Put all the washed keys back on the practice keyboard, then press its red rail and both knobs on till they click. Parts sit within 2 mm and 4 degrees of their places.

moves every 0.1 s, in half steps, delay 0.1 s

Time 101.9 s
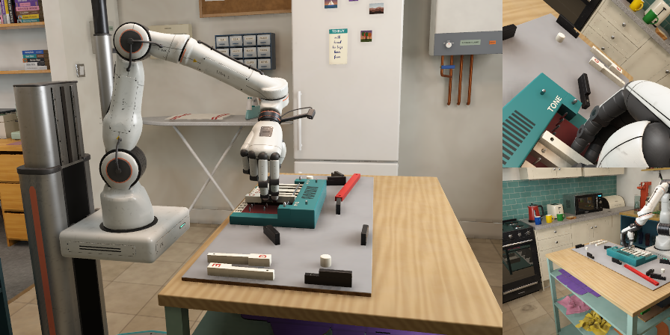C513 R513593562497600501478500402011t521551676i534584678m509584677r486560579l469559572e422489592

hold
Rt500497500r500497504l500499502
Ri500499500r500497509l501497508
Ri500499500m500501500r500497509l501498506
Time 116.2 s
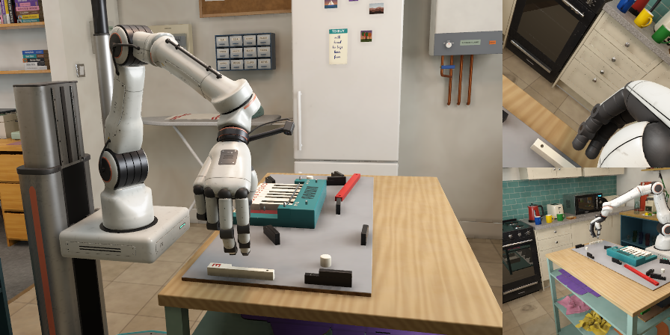C513 R494592469501600501479501402024t521544677i534589678m509590678r486557594l469556585e427493570

R498518497
hold
hold
R498500501
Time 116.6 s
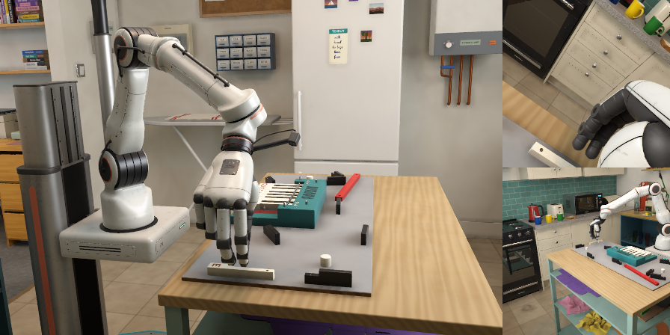C513 R494594468500600500476500403024t521544677i534589678m509590678r486557594l469556585e429494569

hold
R498504501
R500516504
R500528504
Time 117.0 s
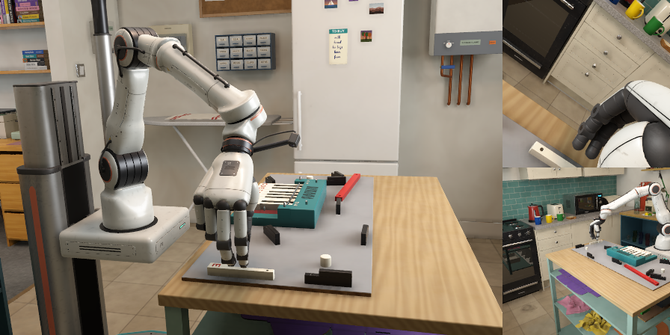C513 R494596468500600500476500403024t521544677i534589678m509590678r486557594l469556585e429494568

R500530504
R499524503t500505500i500496500m500496500
R498514501t500506500i500495500m500495500
Rt500506500m500495500
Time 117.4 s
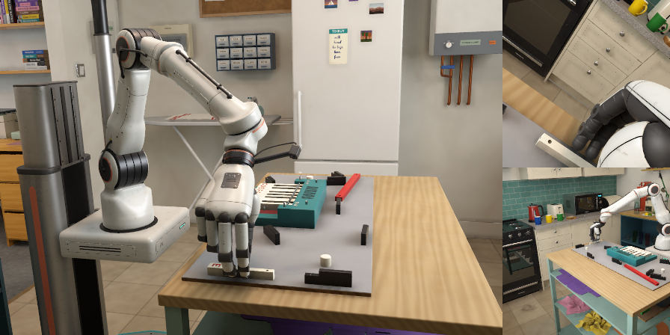C513 R494602468500600500476500403018t521547677i534586678m509587678r486557594l469556585e431495567

Rt500506500i500495500m500495500
Rt500505500i500495500m500495500
Rt500506500i500495500m500495500
Rt500503499i499499500m500499500
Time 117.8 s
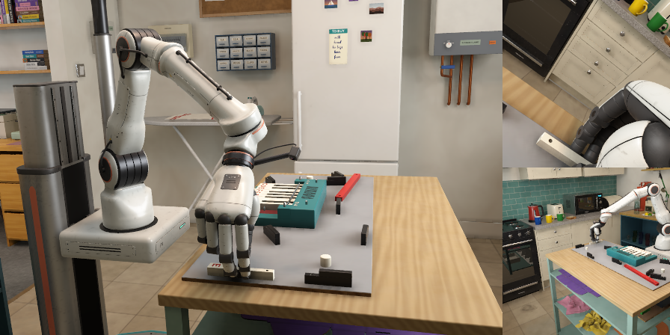C513 R494602468500600500476500403009t521551678i534582678m509582679r486557594l469556585e431495567

Rt501507497i499498499m500498498r500501498l501500499
Rt501511496i499496498m500496497r500500496l501501496
Rt501512496i499495498r500500496
R498492501t501511497m499495498r500500496l501501496
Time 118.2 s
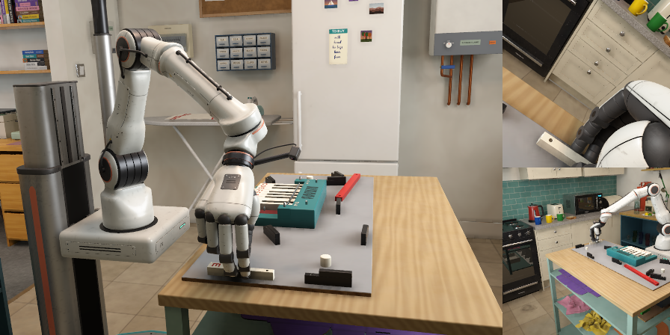C513 R494602468500600500476500403008t521553677i534582678m509582678r486557590l470557581e431495567

R499474503r500500496l501501497
R499452507r500501496l501501497
R502428524t501510497r500501496l500501497
R507422544
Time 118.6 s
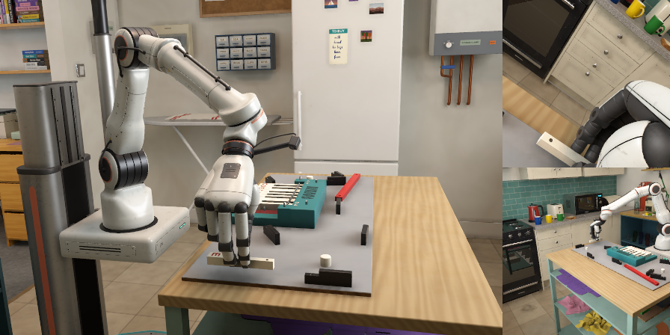C513 R495592470500600500476500403008t521553677i534582678m509582678r486558586l470558578e428493571

R512432576r500501496l500501497
R517458600
R521480616r500501496l500501497
R523494623
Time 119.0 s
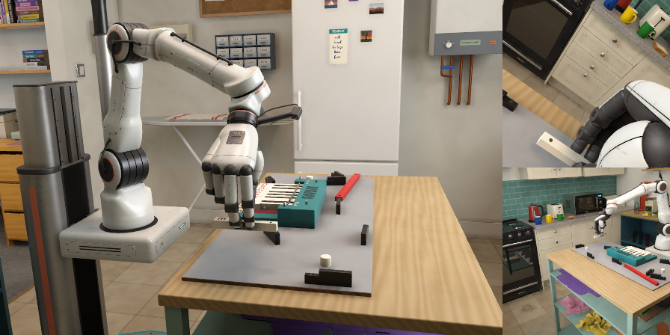C513 R498582490500600499476499403008t521553677i534582678m508582678r486559582l469559574e421490581

R521500623m500495498r499502498l500501498
R521500623
R521500623
R521500623
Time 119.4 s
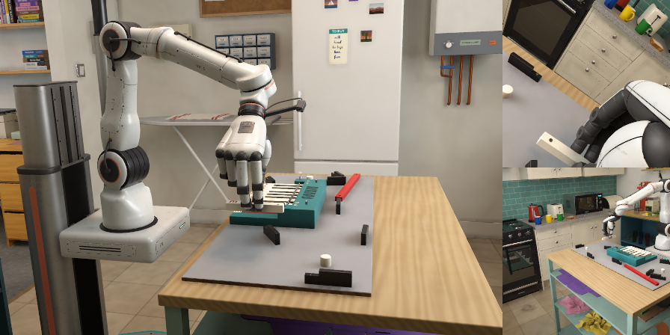C513 R503582517500600498476498403008t521553677i534582678m509582678r486560580l469560573e415488588

R523502623
R522504621
R518512607
R514520582
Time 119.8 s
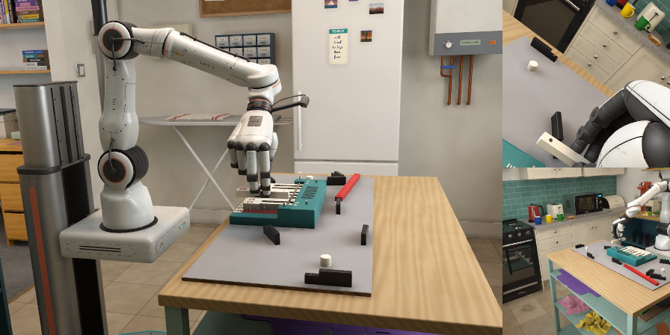C513 R508583542500600498476498403008t521553677i534582678m509582678r486560580l469560573e414488590

R507530544
R502532515
R498520501
hold
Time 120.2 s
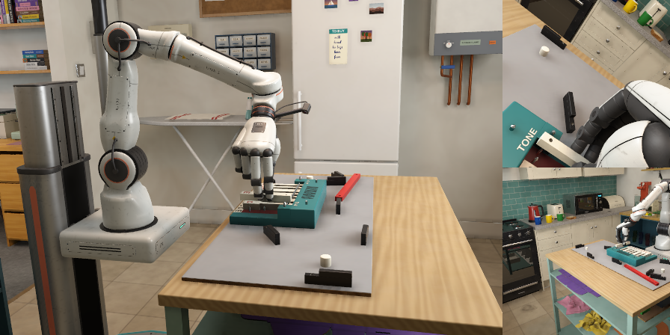C513 R509588548500600499476499403008t521553677i534582678m509582678r486560580l469560573e416489590

hold
hold
R501504502499500503500
R503508505497498504500
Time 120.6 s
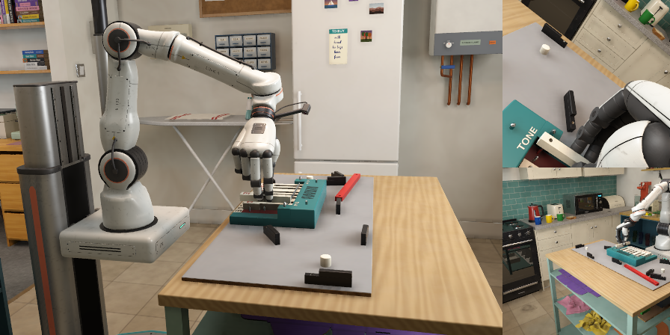C513 R509589548499600500476499403008t521553677i534582678m509582678r486560580l469560573e417489590

R502512503
R498514501
R499516498
R502514499500500500500t500507498i499496499m500496499r500501499
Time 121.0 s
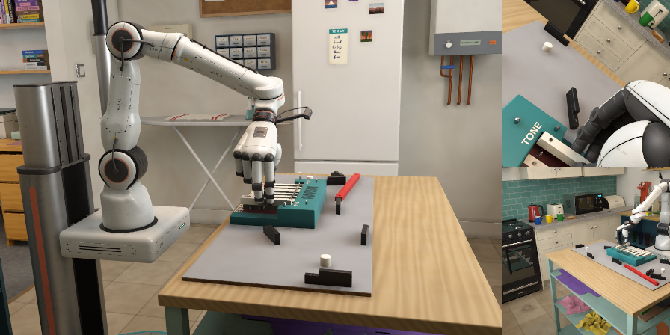C513 R509592549498600499477498403008t521553677i534582678m509582678r486560580l469560573e419489590

R500508500t500502499i500499499m500499499
Rt500499500i500501500m500501500r500499500
Rt500499500i500501500r500499500
Rt500498500i500502500m500502500
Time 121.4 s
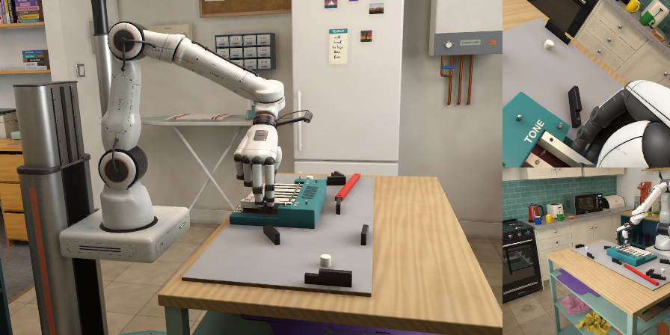C513 R509593549498600499477498403010t521552677i534584678m509583678r486560580l469560572e419489590

Rt500497500i500502500m500502500
Rt500496500i500503500m500503500
Rt500495500
Ri500501500m500501500
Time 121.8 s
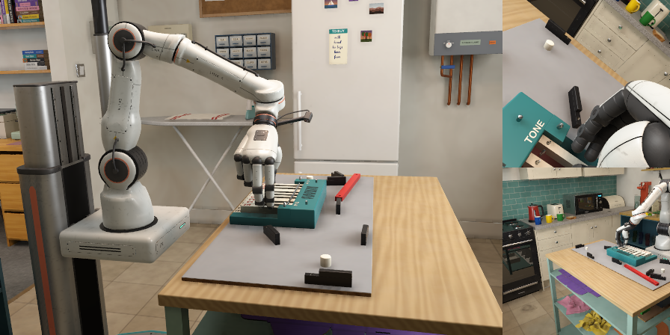C513 R509593549498600499477498403015t521551676i534587678m509587678r486560580l469560572e419489590

Rt501495501m500499500
Rt501495502i500499500
Rt501494502
hold
R500498500t501491501i500501500m500502500r500500502l500499502
R505482502500494500500t501490501r500499505l499500504
R515468506500486500500l500498505
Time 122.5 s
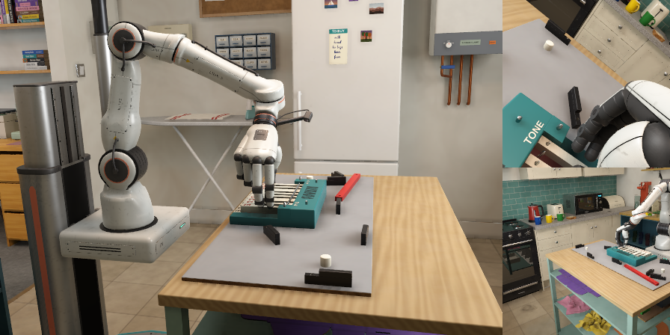C513 R510591549498600499479498402021t522544677i534587678m509587678r486559582l468559574e419489590

R535466513500468500500t500499500r500498509l501497508
R554474518500448500500t499504500l501498505
R565482521501436497500r500499506
R570490523503434496500t499503500r500500503l501500502
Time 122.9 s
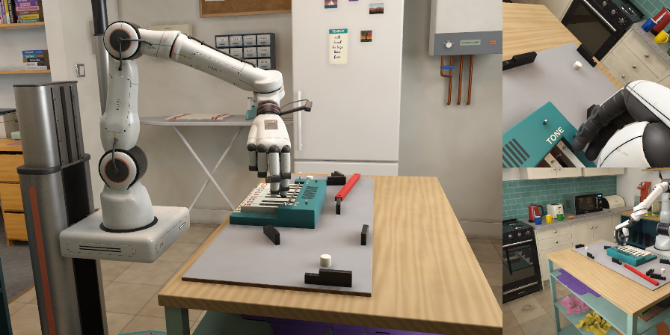C513 R521586552498600498514499401022t521544677i534587678m509587678r486557591l469557581e416489590

R570496523501434497500r500500503
R572498522501432497500
R570498523503432496500l500499502
R567498522504434495500
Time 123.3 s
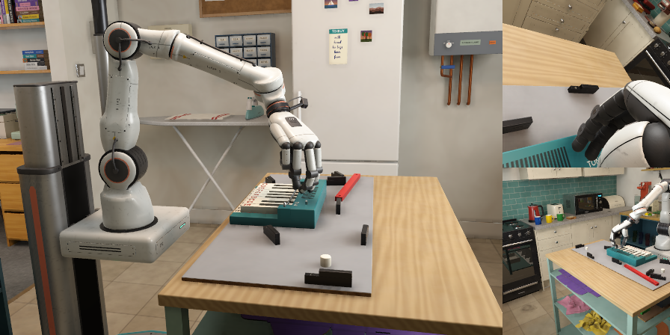C513 R537586558498600498561500421021t521545677i534587678m509588678r486557594l469556583e417489590

R564500519504438495500
R564500519502440495500l501500501
R555504517502446495500
R551508513504452495500
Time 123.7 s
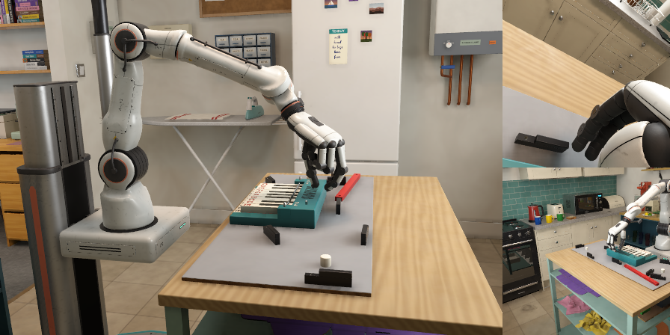C513 R550586563498600498590501456021t521545677i534587678m509588678r486557594l470556585e423490588

R547512510504456495500
R534522508503468496500
R519528505503482496500
R505518502503492496500
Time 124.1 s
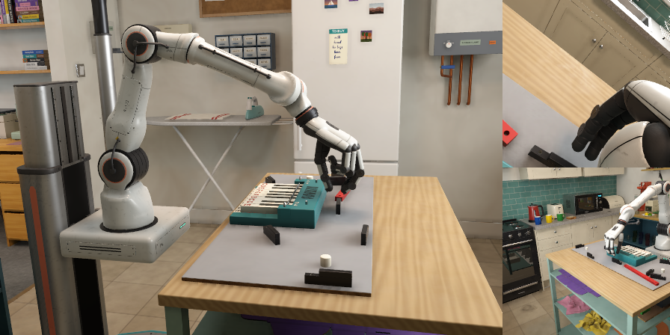C513 R559591565499600499598501479021t521545677i534587678m509588678r486557594l470556585e431492586

hold
hold
hold
R499514503
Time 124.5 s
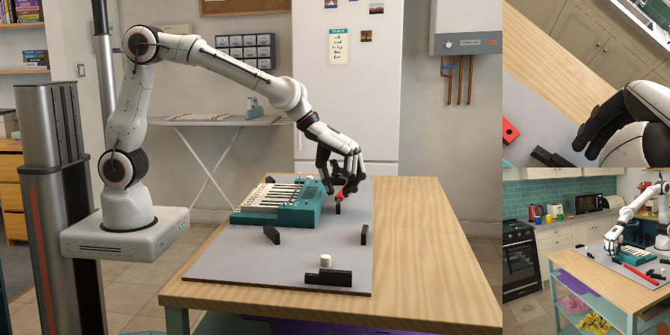C513 R559592565500600500598500481021t521545677i534587678m509588678r486557594l470556585e431492586

R499528503
R499534503
R498526501t500504500i500497500m500497500
R497514499t500506500i500495500m500494500
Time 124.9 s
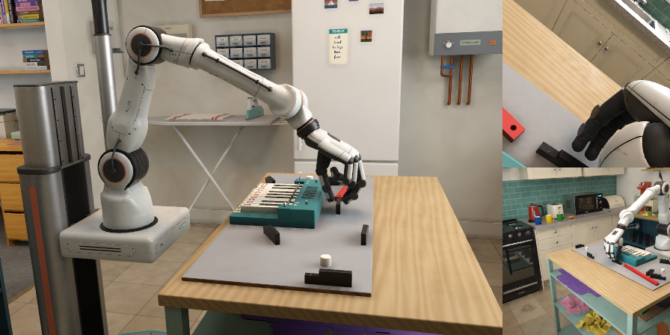C513 R559598565500600500598500480019t521546677i534587678m509587678r486557594l470556585e434492585

R497504499t500506500i500494500
R497500499t500506500i500494500m500494500
Rt500506500i500494500m500494500
Rt500503499i500498499m500499499
